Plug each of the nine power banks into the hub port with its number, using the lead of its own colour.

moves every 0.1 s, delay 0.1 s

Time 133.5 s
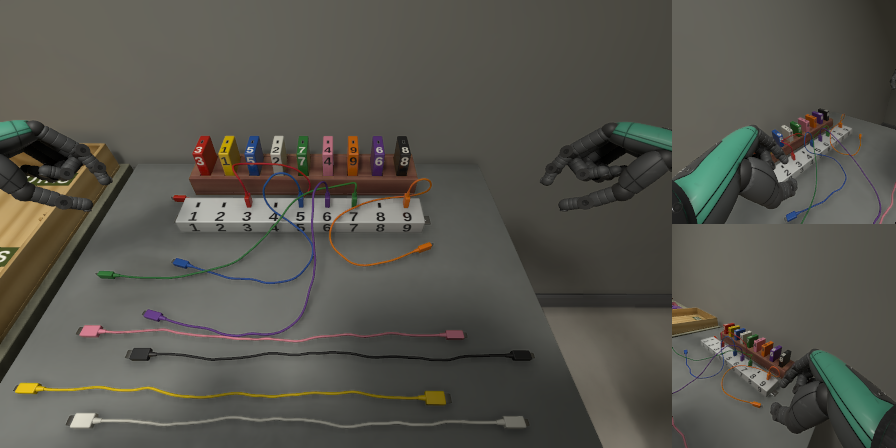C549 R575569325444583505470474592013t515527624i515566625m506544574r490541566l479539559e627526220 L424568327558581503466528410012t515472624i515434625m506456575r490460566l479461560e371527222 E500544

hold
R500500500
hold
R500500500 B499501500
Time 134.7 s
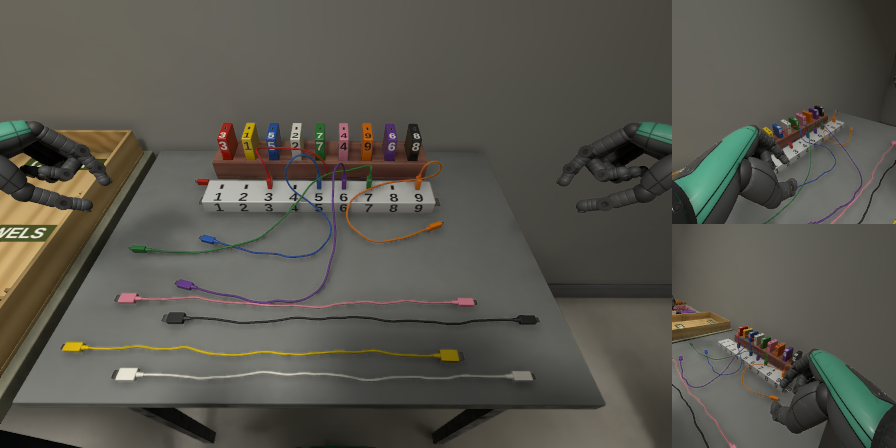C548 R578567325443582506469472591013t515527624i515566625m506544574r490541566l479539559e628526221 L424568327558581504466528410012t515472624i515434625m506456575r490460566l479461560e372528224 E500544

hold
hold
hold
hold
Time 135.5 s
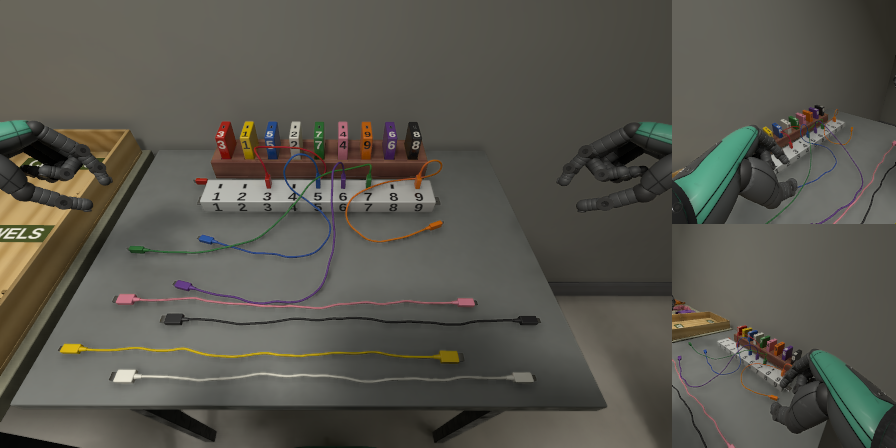C549 R578568324442582505469472591013t515527624i515566625m506544574r490541566l479539559e627526219 L424568327558581503466528410012t515472624i515434625m506456575r490460566l479461560e371527222 E500544

L499505499500499505500i500501500
L498511499500497510500
L498516501500495514500
L498519502500494517500t500499500
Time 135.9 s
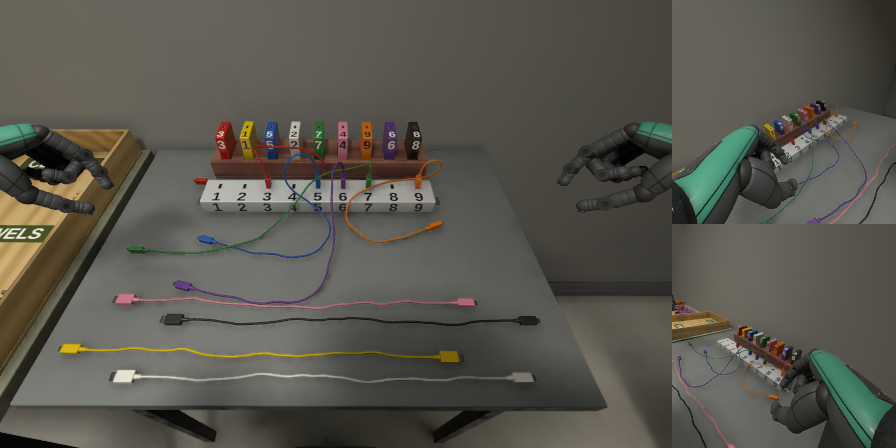C549 R578568324442582505469472591013t515527624i515566625m506544574r490541566l479539559e627526219 L424571327550586504466525409012t515473624i515435625m506456574r490460566l479461560e371526222 E500544

L498521503500494518500
L498521502500494519500
L497521502501495519500
L497521501501495519500
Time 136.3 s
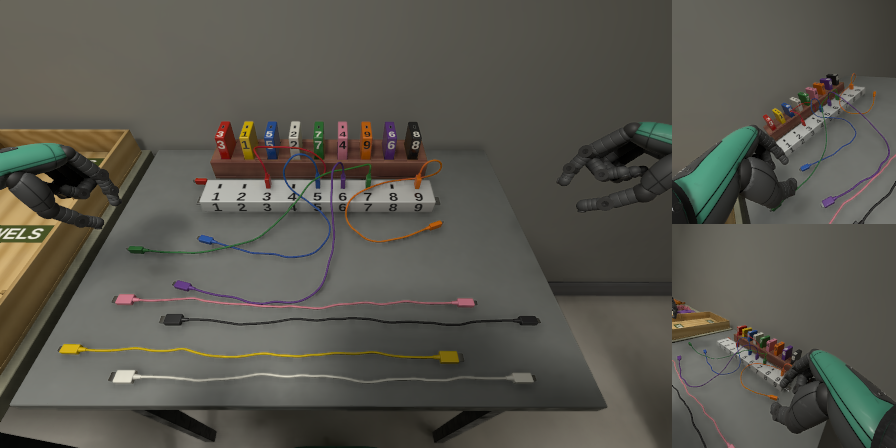C549 R578568324442582505469472591013t515527624i515566625m506544574r490541566l479539559e627526219 L422580328526596508469517407011t515472624i515435625m506456574r490460566l479461560e371524224 E500544

L497522500501494519500
L497521500501493519500
L497521499501494518500
L497522498500494518500
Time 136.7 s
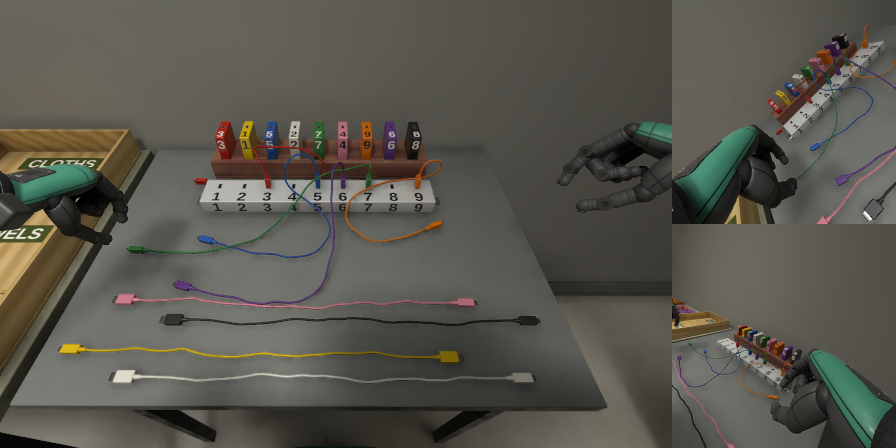C549 R578568324442582505469472591013t515527624i515566625m506544574r490541566l479539559e627526219 L420589328503599510472511405011t515472624i515435625m506456574r490460566l479461560e371525227 E500544

L497522498500494519500
L497522498501494519500
L497522497501494519500
L497522496501494519500
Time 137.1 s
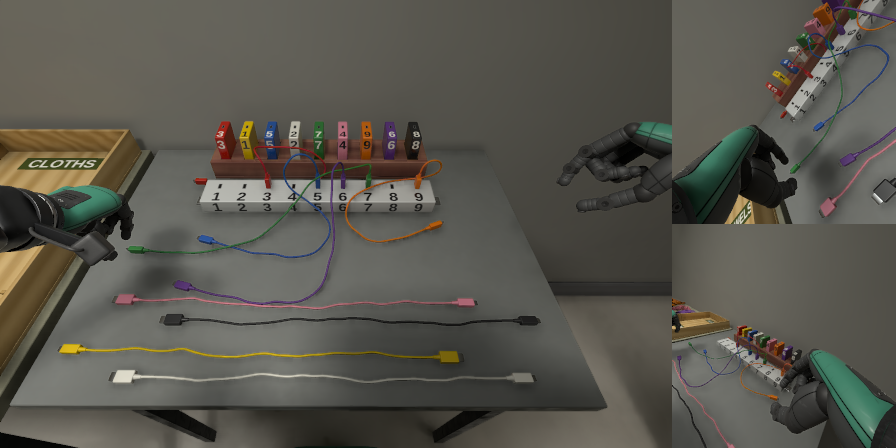C549 R578568324442582505469472591013t515527624i515566625m506544574r490541566l479539559e627526219 L418599327474596510479505402011t515472624i515435625m506456574r490460566l479461560e371532236 E500544

L498522494501494519500
L498523493500495518500
L498524492500495518500
L497524491500494519500
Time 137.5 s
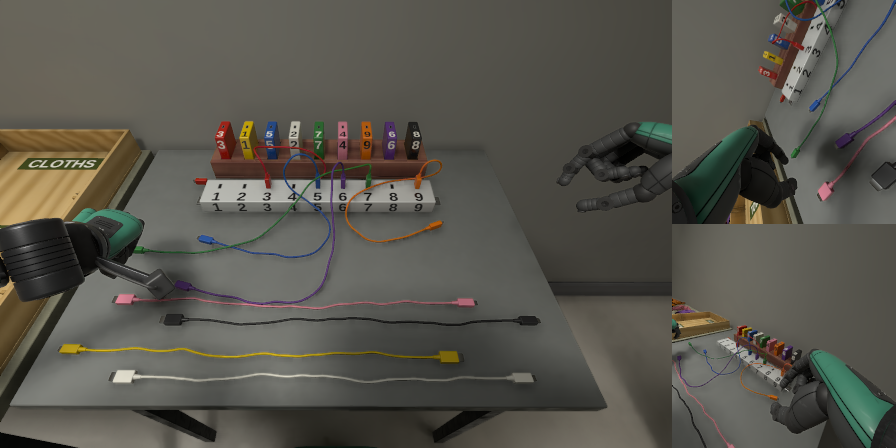C549 R578568324442582505469472591013t515527624i515566625m506544574r490541566l479539559e627526219 L416608324449586508486502401011t515472624i515435625m506456574r490460566l479461560e373541246 E500544

L497523490500494519500e511526525
L498523490500494518500
L499519492501495515500
L499516494500496512500
